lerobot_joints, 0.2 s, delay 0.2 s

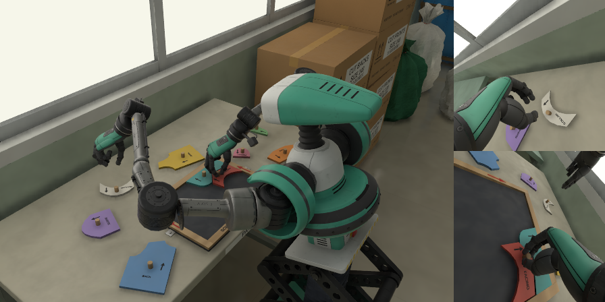R joints 121 40 -95 131 -105 59 -134, 410 29 37, 3 -2 -100, 62 79 0, 6, tips 16 37 124, 24 56 125, 6 58 125, -10 43 57, -22 42 52. L joints 115 51 -79 91 60 -97 69, 638 291 130, 0 0 -100, -82 -57 1, 22, tips 15 -28 124, 24 -65 125, 7 -65 125, -10 -40 66, -21 -39 60. Torso joints 132. Base. Camera -286 948 891, 49 -68 -55, -81 -59 1
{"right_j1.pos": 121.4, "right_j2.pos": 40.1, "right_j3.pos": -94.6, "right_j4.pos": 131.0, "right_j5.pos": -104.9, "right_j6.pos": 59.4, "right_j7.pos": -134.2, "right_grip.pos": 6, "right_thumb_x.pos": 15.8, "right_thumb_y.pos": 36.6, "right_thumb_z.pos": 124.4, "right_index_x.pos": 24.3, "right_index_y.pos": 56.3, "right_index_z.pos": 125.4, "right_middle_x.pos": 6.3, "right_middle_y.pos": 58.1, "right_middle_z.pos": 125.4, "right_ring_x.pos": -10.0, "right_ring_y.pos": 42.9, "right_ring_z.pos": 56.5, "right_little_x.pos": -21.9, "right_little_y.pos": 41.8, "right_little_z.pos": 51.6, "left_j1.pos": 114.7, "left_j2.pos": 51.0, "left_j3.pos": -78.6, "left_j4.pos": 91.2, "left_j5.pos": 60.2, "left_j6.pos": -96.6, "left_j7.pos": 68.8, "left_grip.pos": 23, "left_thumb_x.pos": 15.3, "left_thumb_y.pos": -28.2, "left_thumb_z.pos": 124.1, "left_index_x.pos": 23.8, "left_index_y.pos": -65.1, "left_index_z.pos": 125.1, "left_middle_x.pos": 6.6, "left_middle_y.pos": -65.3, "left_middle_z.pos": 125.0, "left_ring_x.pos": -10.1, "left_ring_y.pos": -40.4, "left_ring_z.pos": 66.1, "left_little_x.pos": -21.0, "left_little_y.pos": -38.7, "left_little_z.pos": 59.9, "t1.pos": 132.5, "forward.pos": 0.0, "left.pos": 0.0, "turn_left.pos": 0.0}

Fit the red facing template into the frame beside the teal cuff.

{"right_j1.pos": 120.8, "right_j2.pos": 40.6, "right_j3.pos": -95.0, "right_j4.pos": 130.3, "right_j5.pos": -105.2, "right_j6.pos": 58.8, "right_j7.pos": -135.4, "right_grip.pos": 0, "right_thumb_x.pos": 17.2, "right_thumb_y.pos": 45.4, "right_thumb_z.pos": 121.6, "right_index_x.pos": 23.1, "right_index_y.pos": 52.4, "right_index_z.pos": 124.4, "right_middle_x.pos": 6.0, "right_middle_y.pos": 54.7, "right_middle_z.pos": 123.4, "right_ring_x.pos": -10.3, "right_ring_y.pos": 42.3, "right_ring_z.pos": 56.7, "right_little_x.pos": -21.4, "right_little_y.pos": 41.4, "right_little_z.pos": 51.6, "left_j1.pos": 114.7, "left_j2.pos": 50.9, "left_j3.pos": -78.6, "left_j4.pos": 91.1, "left_j5.pos": 60.2, "left_j6.pos": -96.6, "left_j7.pos": 68.8, "left_grip.pos": 23, "left_thumb_x.pos": 15.5, "left_thumb_y.pos": -27.9, "left_thumb_z.pos": 124.1, "left_index_x.pos": 23.8, "left_index_y.pos": -65.1, "left_index_z.pos": 125.1, "left_middle_x.pos": 6.5, "left_middle_y.pos": -64.8, "left_middle_z.pos": 125.0, "left_ring_x.pos": -10.2, "left_ring_y.pos": -40.5, "left_ring_z.pos": 66.1, "left_little_x.pos": -20.7, "left_little_y.pos": -38.6, "left_little_z.pos": 59.9, "t1.pos": 132.5, "forward.pos": -0.1, "left.pos": 0.0, "turn_left.pos": 0.0}
